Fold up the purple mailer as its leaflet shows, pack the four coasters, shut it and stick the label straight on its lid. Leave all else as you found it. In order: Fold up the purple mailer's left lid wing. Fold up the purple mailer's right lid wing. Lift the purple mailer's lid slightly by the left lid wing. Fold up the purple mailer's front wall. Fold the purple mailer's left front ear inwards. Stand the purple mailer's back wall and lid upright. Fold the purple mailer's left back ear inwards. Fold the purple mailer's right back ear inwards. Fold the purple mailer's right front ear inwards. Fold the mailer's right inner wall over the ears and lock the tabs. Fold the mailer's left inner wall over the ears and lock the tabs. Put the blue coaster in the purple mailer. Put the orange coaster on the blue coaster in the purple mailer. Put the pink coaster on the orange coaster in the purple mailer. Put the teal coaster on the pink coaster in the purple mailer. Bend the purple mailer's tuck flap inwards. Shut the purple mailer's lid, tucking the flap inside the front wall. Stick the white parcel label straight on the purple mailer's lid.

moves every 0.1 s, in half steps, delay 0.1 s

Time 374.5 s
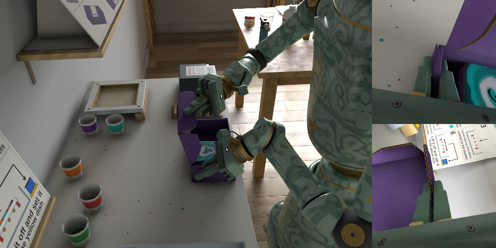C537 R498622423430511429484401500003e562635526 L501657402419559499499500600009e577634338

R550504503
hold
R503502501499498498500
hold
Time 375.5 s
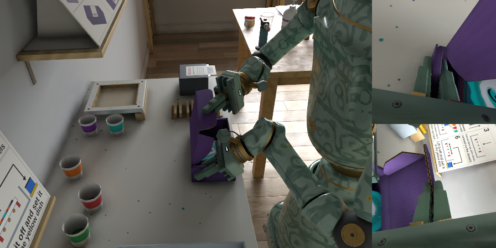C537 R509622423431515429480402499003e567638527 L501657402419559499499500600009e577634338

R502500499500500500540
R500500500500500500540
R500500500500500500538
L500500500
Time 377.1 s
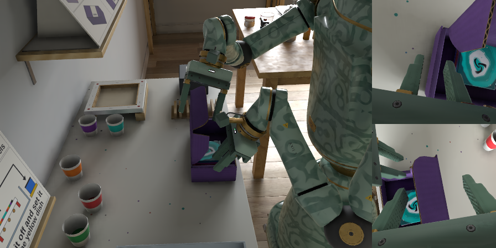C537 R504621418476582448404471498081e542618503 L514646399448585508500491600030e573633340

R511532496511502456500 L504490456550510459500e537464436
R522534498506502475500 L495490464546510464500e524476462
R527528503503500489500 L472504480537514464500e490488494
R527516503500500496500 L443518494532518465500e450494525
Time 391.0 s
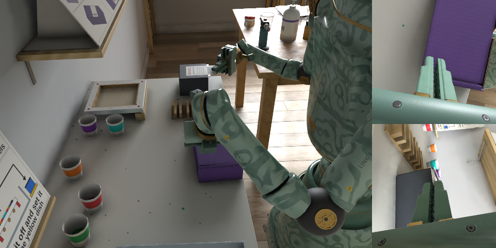C537 R522645527438503422498400498000e615651527 L507641409493589545599503510004e561631350

L500500500
hold
Re507498508
R500502500e524486532
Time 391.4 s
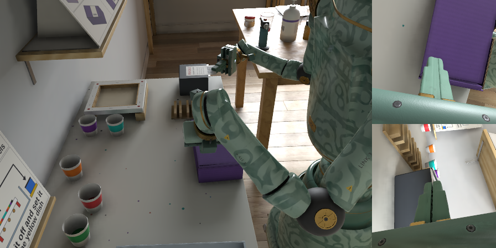C537 R522645527438502422499400498000e615651527 L507641408493589545599503510000e561631350

Re537474555
R501500502e539466565
Re536460569
Re531456568
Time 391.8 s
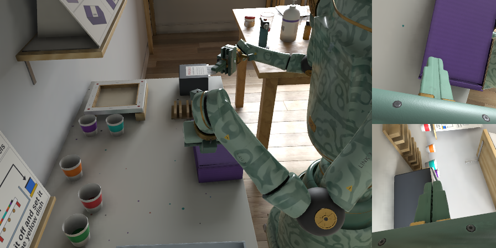C537 R522645527438502422499400498000e621647536 L507641409493589545599503510000e561631350

R502494499e520466549 L499498505
R500484500e509480527 L496500509
R500474500 L495500508500502500500
R501468502
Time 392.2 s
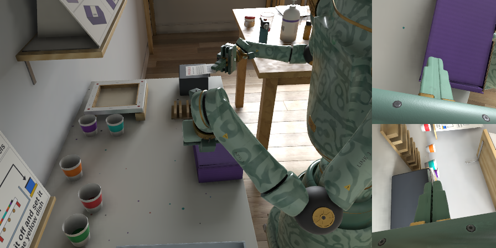C537 R522643527438503422498400498000e625640546 L506641410493589545599503510000e561631351

R504462500 L501498502
R506454499
R507450500
R505452501
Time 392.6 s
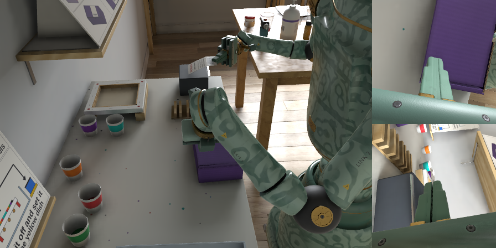C537 R523634527438504422498400497000e626638548 L506641410493589545600503509000e560631352

R504466500
R502480496
R499490475498498501500
R496496446498494501500e498508492
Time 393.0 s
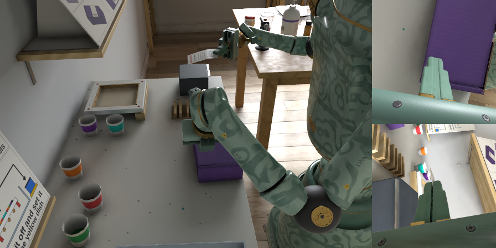C537 R523628526438504422498400497000e627636551 L506641410493589545600503509000e560631352

R497498416498492501500e494514485
R496500395498490501500e487520478
R493500386498490501500
R495498385498490501500
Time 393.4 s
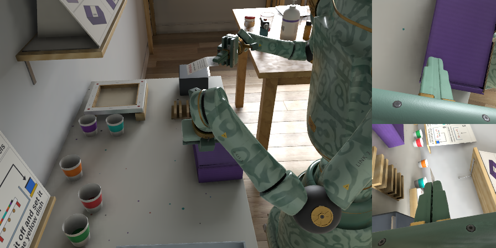C537 R522628510442502419498400498000e626639547 L506641410493589545600503509000e560631352

R495498385498490501500
R495498385498488501500
R497500385498490501500
R502502390
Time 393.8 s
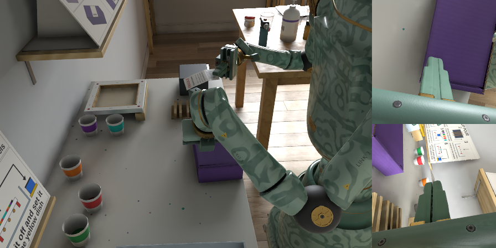C537 R521628485449501414499400500000e619644541 L506641410493589545600503509000e560631352

R511502396
R518504401501502497500
R520506404500506496500
R520506404501508497500e518522417
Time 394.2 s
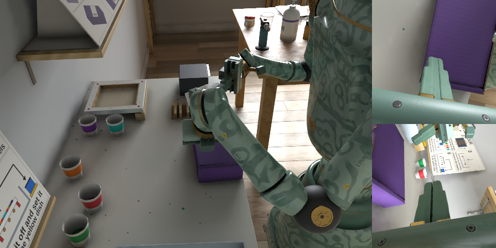C537 R523629460449501414499400500000e616650530 L506641410493589545600503509000e560631352

R520504404501506497500e521520406
R521504406502506496500e524512402
R522506411501506495500e529504404
R519506419500506496500e529498411
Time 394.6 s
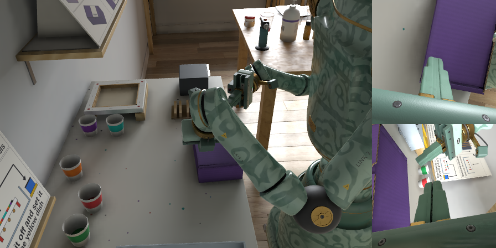C537 R526630442446502416497400500000e620654510 L506641410493589545600503509000e560631352

R514506441e521496437
R507508468
R500522488502500499500
R496538498
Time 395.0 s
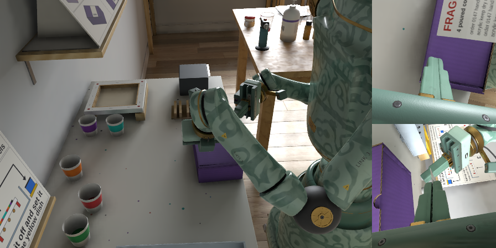C537 R529631429443503418495400500000e625653497 L506641410493589545600503509000e560631352

R496546500
R497544502501500497500e503500512
R498534501500500493500
R502526499500500493500
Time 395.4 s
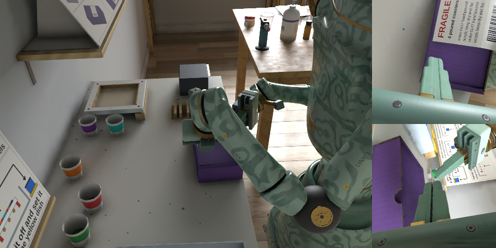C537 R528641429443504418493400499000e625653500 L506641410493589545600503509000e560631352

R503524501502500492500
R503522501501500490500
R503514501
R502504499501500497500
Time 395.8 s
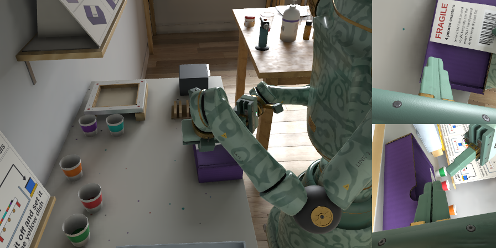C537 R528646428444508418487401499000e626653500 L506641410493589545600503509000e560631352

R500500500
hold
L501500502
L500504523491500501500e486498520
L497512550480498498500e465488539
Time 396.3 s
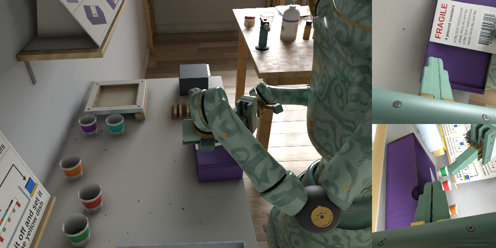C537 R528646428444509418486401499000e626653500 L506641410493589545600503509000e560631352

L495514566473498497500e452478549
L495514566471500498500e452474552
L499510557477500500500e461476548
L499508545483500499500
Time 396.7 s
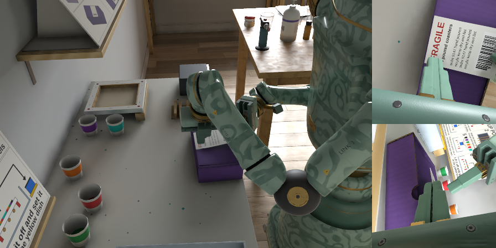C537 R528646429444509418486401499000e626653500 L505644422495596529600503509000e551627362

L499504526490500499500
L501502509
L503508501
L502514499
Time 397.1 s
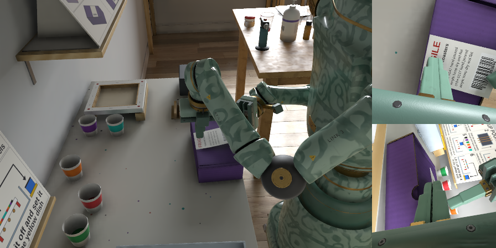C537 R528646429444509418486401499000e626653500 L505645429495598520600503509000e547624367

L500520500
L500522500
L502516499
hold
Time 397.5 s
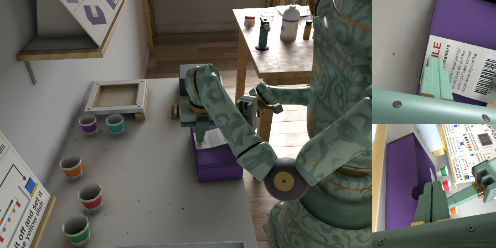C537 R528646428444509418486401499000e626653500 L505649429495598520600503509000e549627368

hold
R502494499500500500515
R500492500
R500494500
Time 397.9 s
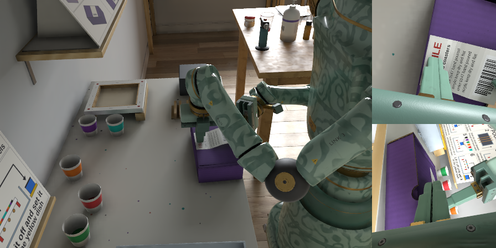C537 R528646428444509418486401498012e626653500 L505649429495598521600503509000e550627368

R504498502
R518498508
R532498516e536492514
R532498516
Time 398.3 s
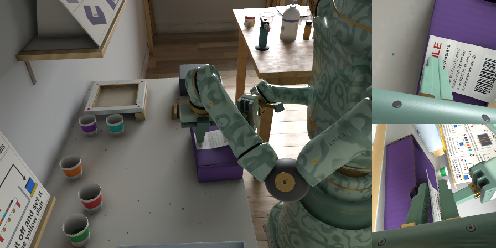C537 R530645429444509418486401498016e627653501 L505649429495598521600503509000e550627368

R523498515
R509496527
R497494546
R491492571e494496564
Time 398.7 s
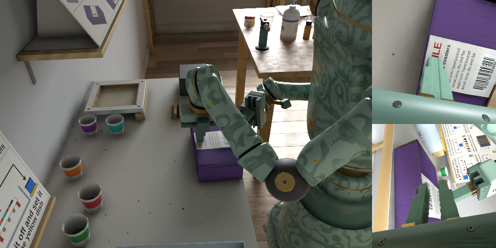C537 R535645434444509418486401498016e632651505 L505649429495598521600504509000e550627368

R488486590e493492579
R488486598e493486590
R488486593e493480586
R492490558
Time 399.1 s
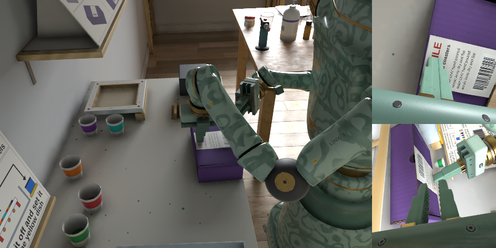C537 R533642452444510418486401498016e631649521 L505649429495598521600503509000e550627368

hold
hold
R499500498
hold
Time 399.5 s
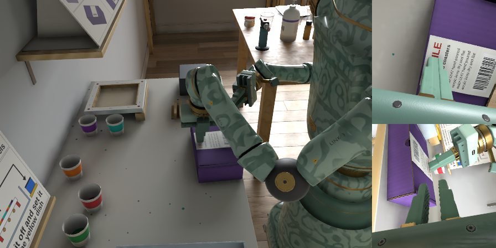C537 R532641459444509418486401498016e630647528 L505649429495598521600503509000e550627368

hold
L500494500
L500482500
L503480501
L509488499
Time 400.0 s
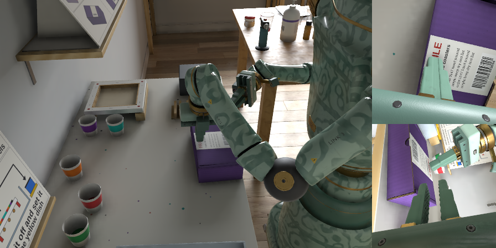C537 R532641459444509418486401498016e630647528 L505648429495598521600503509000e548626368

L522494501e503502494
L537494504e506504487
L544494504e506502483
L541494503e504498484
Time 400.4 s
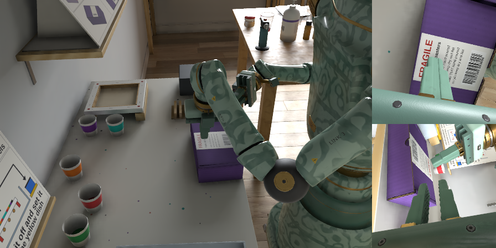C537 R532641459444509418486401498016e630648528 L509646429495598521600503509000e549626366

L527498503e502496487
L512502500e499496491
L503510501e500500493
L500518500e504504495
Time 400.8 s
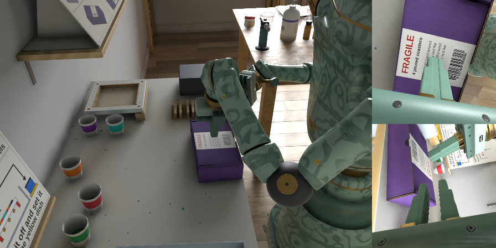C537 R532641459444509418486401498016e630647528 L515645430495598520600503509000e549625363

L500522500
L502522499
L502514499
L500506500
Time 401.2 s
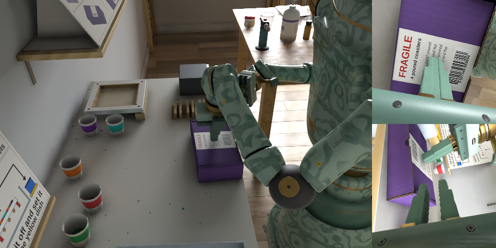C537 R532641459444509418486401498016e630648528 L515650430495598521600503509000e551627362

hold
hold
L500492500
L500482500
L503480501
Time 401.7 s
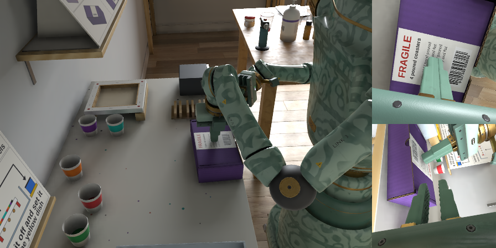C537 R532641459444509418486401498016e630648528 L515649430495598520600503509000e550626362

L509488499
L524492502
L540494504
L541494503e504500491
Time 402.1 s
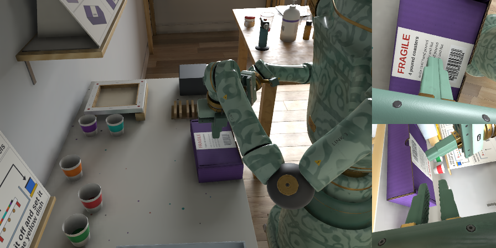C537 R532641459444509418486401498016e630648528 L517646430495598521600503509000e549624361

L534496503e503502494
L522500501e502502496
L508502502e503502501
L501508502
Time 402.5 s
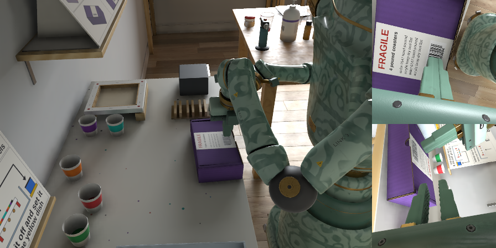C537 R532641459444509418486401498016e630648528 L524646430495598520600504509000e550624359

L500516500
L502522499
L502522499
L500514500
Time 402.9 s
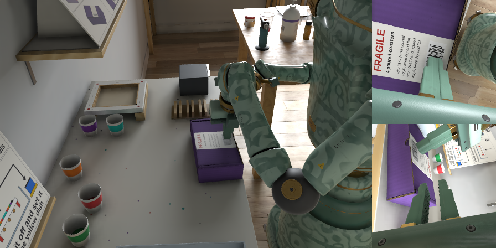C537 R532641459444509418486401498016e630647528 L525648431495598520600503509000e552627359

hold
hold
L500484500
L500466500
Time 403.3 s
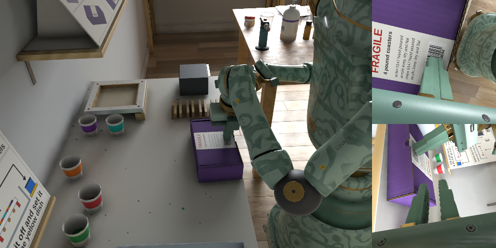C537 R532641459444509418486401498016e630647528 L525650430495598521600503509000e553627360

L500470500
hold
hold
hold
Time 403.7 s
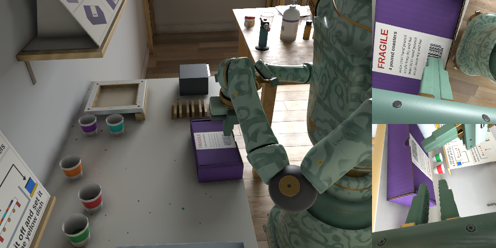C537 R532641459444509418486401498016e630647528 L525645431495598520600503509000e549623359

R487490538498500501540 L498480469513500502540e524512470
R476482570498500501540 L495460436525500504540e547518435
R482484552500500500539 L494452420532500502540e559514423
L494454420532502502523e562510428
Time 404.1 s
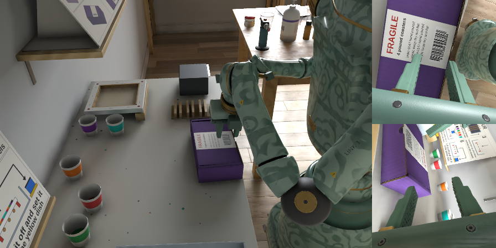C537 R529639468444509418486401499056e628646534 L524640422494595532599504509046e554625352

L493454421532502502500e562506436
L494456427529500502500e556504446
L496472454517500501500
L500490484505500501500
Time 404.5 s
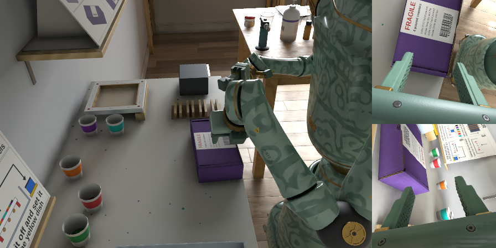C537 R528639468444509418486401499060e628645536 L522630406492585552600503509060e567627338

hold
hold
hold
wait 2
R497476530
